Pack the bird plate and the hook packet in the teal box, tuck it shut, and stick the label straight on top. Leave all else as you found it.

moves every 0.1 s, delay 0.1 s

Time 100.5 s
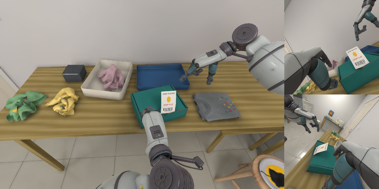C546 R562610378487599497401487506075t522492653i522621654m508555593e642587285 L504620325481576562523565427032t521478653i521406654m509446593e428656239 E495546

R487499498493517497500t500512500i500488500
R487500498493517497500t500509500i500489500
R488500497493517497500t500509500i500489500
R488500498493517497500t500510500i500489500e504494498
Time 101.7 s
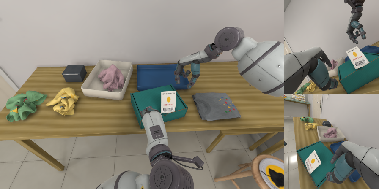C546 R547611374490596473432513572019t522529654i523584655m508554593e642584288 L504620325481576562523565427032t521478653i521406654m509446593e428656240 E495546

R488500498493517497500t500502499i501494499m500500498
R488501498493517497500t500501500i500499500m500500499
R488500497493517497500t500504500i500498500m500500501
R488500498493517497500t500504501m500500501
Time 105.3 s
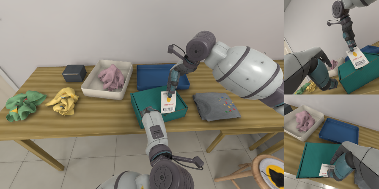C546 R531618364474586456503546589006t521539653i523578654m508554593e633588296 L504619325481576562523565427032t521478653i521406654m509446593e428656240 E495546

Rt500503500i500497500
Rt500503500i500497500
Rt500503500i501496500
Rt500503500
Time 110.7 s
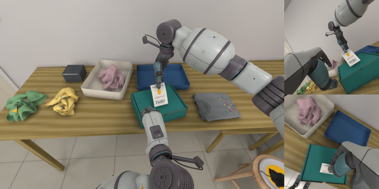C546 R518617377496575434501566575000t521550653i525566654m508556578e607579319 L505620325481576562523565427032t521478653i521406654m509446593e429655241 E495546

R501515501e505496499 L520507531
R500515505 L520506531499499500500t500496500i500504500
R498514506 L519506530499499499500t500496500i500504500
R497513507 L519506530e520495517
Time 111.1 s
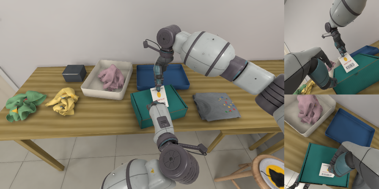C546 R518624377496574433499567574000t521550653i525566654m508556578e607578319 L513623338480577560523563426024t521473653i522410654m509446593e438654248 E495546

R497513507 L519506530499500499500t500496500i500504500e518494518
R498514507 L520506530t500496500i500504500e519494518
R498515507 L520506530500500499500e519494517
R498513506 L518506528500499499500t500496500i501504500e518494515
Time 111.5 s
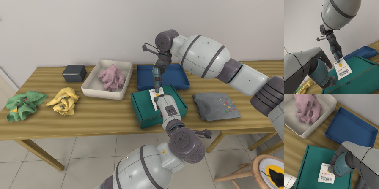C546 R517629380496574433499567574000t521550653i525566654m508556578e604580320 L521625351480578559525562426018t521469653i523415654m509446593e446652255 E495546

R498508504 L511503518t500496500i501504500
Lt500496500
L500500499500501500500t500496500i500503500
Lt500496500i500503500
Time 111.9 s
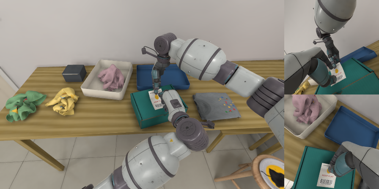C546 R517632382496574433499567574000t521550653i525566654m508556578e603581320 L524627357480579558526562426011t522464653i524419654m509446593e449651258 E495546

Lt500496500i500503500
Lt499496500i500504500
Lt499496500
R501500500 Lt499496500i500504500
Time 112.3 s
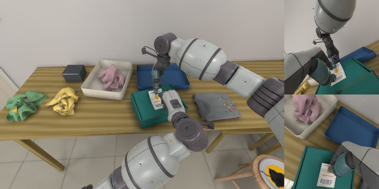C546 R517632382496574433499567574000t521550653i525566654m508556578e603581320 L525627357480579559525562425005t521460653i524423655m509446593e449651258 E495546

Lt500496500i500504500
R501500500 Lt500496500
R501500500 Li500504500
Lt500497499
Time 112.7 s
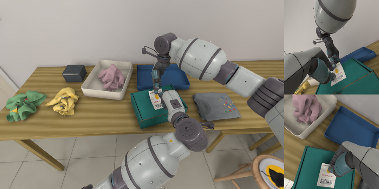C546 R517632382496574433499567574000t521550653i525566654m508556578e604581320 L525627357480579559525562426000t521455653i524427655m509446593e449651258 E495546

Lt500499500i500500501
Li500501500
L499503504t501497499i501504499m500500499
L496507511t500501500i500501500m499500500
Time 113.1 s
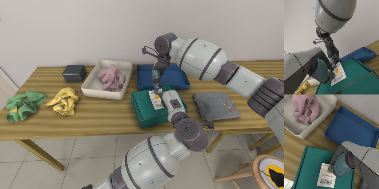C546 R517632382496574433499567574000t521550653i525566654m508556578e604581320 L525627357480579559525562426000t521454653i524429655m509446593e449651258 E495546

L494510515
L494511515m500500501
Rt501505499i501495499 L496511512
Rt501503499i500497499m500500501 L499510506
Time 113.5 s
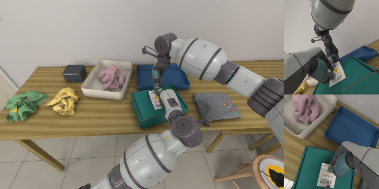C546 R517632382496574433499567574000t521550653i525566654m508556578e604581320 L522631363480579558525562425000t521454653i524429655m508446593e447651258 E495546

Rt501502499m500500502 L500508502e496500500
Rm500499504 L500508500e496500500
L500507500
Ri500498499m500499503 L500507500
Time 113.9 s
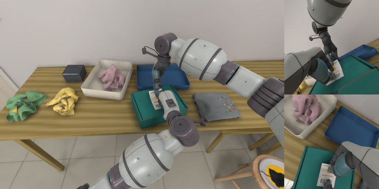C546 R517632382496574433499567574000t521549653i525566654m508555581e604581320 L522634364480579559525562426000t521453653i524429655m509446593e446651258 E495546

L500506500
L499505501
Lt500506502
hold
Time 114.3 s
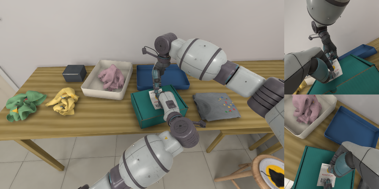C546 R517632382496574433499567574000t521549652i525566654m508554583e604581320 L522635364480578559525562426000t521450652i524429655m509446593e446651258 E495546

Lt500508503
L499505501499500500500t500509503
L499507501498500499500t500510503
L499509501497500499500t500511503
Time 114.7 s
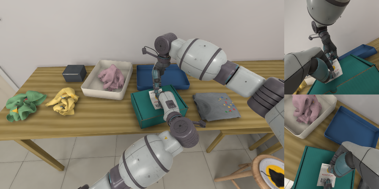C546 R517632382496574433499567574000t521549652i525566654m508554583e604581320 L522635364481579558525561425000t521449652i524429655m509446593e446651258 E495546

L500511501496500499500t500513503
L500511501496499500500t500515504
Lt500518504
Lt500520505
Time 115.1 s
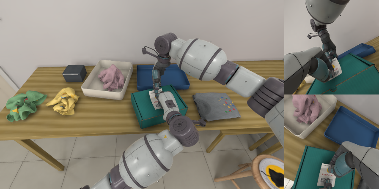C546 R517632382496574433499567574000t521549652i525567654m508554583e604581321 L522636363482581555527558423000t522445651i524428656m509446593e448651258 E495546

Lt500522505
Lt500524505
R500500500503499502500t500501500i500498500 Lt500526505
R500501498510500504500t500499500i500499500 Lt500527505
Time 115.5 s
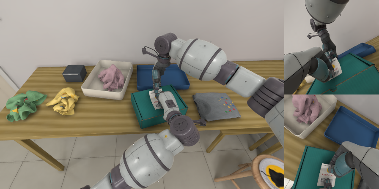C546 R517632382496574433499567574000t521549652i525567654m508554583e605581320 L522636363482581555527558423000t522446651i524428656m509446593e448651258 E495546

R501501496515500505500i500501500 L500510501t500528506
R501500495516500506500t500499500 Lt500529506
R500500496516501506500t500499500i500502500 Lt500531506
R500501496516501506500t500498500 Lt500532506
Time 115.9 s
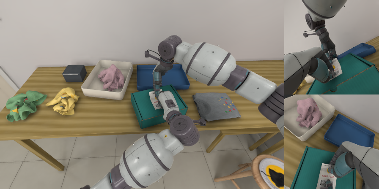C546 R517633381490586450494550587000t521548652i525568655m508554583e616584313 L522636364482581556527559423000t522447651i524429656m509446593e447651258 E495546

R500502497514500506500t500495500i499506499 Lt500534506
R499502498512500505500t500494500i499508499m500499504e519503484 Lt500535506
R499503501511501505500t500494501i499509500m500500506 Lt500536506
R499502505509501504500i499507500m500500506 Lt499537505
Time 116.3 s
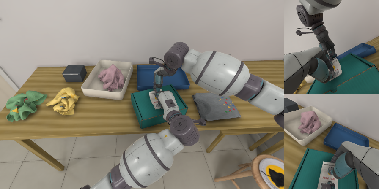C546 R517633380483593468492531595000t521543652i524574654m508554585e624586305 L522636364482581556527559424000t522449651i524429655m509446593e447651258 E495546

R499500506507500503500m500501505 Lt499537505
Rt500499500i499504501 Lt499538505
Rm500500503
Lt499539505
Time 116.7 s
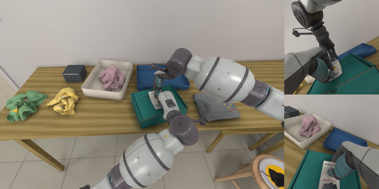C546 R516634381479595476491523597005t521540653i523578654m509554591e625587304 L522635364482581556527559424000t522449652i524429655m509446593e447651258 E495546

Ri500498500
Lt499539504
Ri500497500 Lt499540504
R502502502i500498500
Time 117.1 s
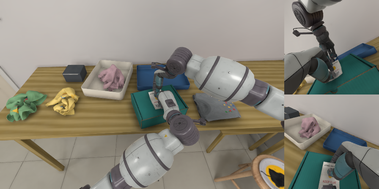C546 R516634382479595476491523597005t521540653i523578655m509554593e625587304 L522635364482581556527559424000t522450652i524429655m509446593e448651258 E495546

hold
Lt499540504
Lt499541504
hold
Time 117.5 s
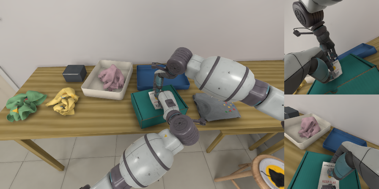C546 R517634382479595476491523597004t521540653i524576655m509554593e626587304 L522635364482581556527559424000t522451651i524429655m509446593e448651258 E495546

R500501502 Lt498542505
R499501505
R498500508
R497499511501500500500 Lt499542504
R497498513503499501500 Lt499543503
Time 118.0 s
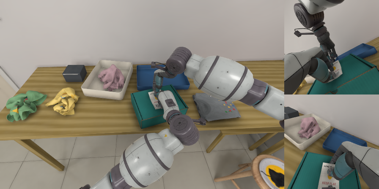C546 R516634384479595476491523597004t521540653i524576655m509554593e624587305 L522635364482581556527559424000t522451652i524429655m509446593e448651258 E495546

R498497510504494500500
R499497506505489499500
R500497502505485498500
R500497500505482497500 Lt498542504
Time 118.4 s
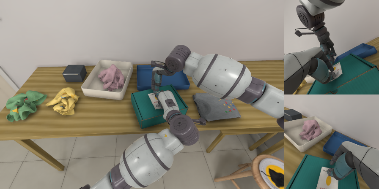C546 R515632387482596480481517597004t521540653i524576655m509554593e624586305 L522635364482581556527559424000t522452651i524429655m509446593e448651258 E495546

R500496500506481497500
R501497500506481497500e505491500
R501497500505482497500
R500497500505482497500 Lt498540504
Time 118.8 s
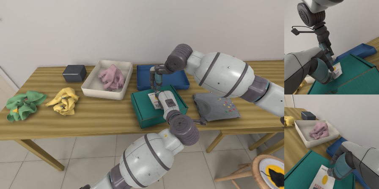C546 R515631387492599485456510589004t521540653i524576655m509554593e625583306 L522635364482581556527559424000t522453652i524429655m509446593e448651258 E495546

R500498499504481498500 Lt499539504
R501497499505481498500 Lt499538504
R501498499505481498500 Lt499537505
R501499498504482498500
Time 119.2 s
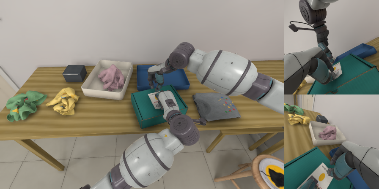C546 R515629386499600492433506574004t521540653i524576655m509554593e626582306 L522635364482581556527559424000t522453652i524429655m509446593e448651258 E495546

R502500497503482499500 Lt499536505
R503501496503481500500 Lt499536504
R503502495502481500500
R502503494501481501500
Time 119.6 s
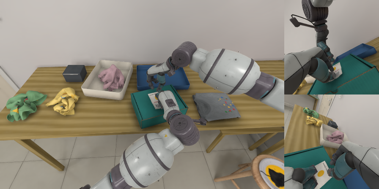C546 R516629384502600498415503553004t521540653i524576655m509554593e628581305 L522635364482581556527559424000t522452653i524429655m509446593e448651258 E495546

R502504493501480502500e503499498 Lt499536503
R503505492500480503500
R504505492500481503500
R504506491500481502500
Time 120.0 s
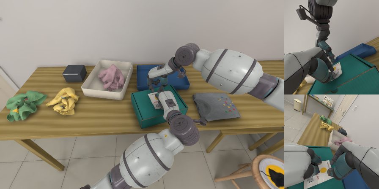C546 R517629380500600500404500527004t521540653i524576655m509554593e629581304 L522635364482581556527559424000t522452652i524429655m509446593e448651258 E495546

R503505491500480502500
R503505492500480502500
R503505492500481503500 Lt498535504
R503505492500482502500
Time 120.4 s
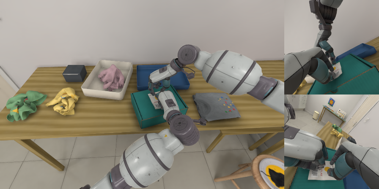C546 R518631376496600501400496499004t521540653i524576655m509554593e628584304 L522635364482581556527559424000t522452652i524429655m509446593e448651258 E495546

R502504495499488501500
hold
Lt499535505
hold
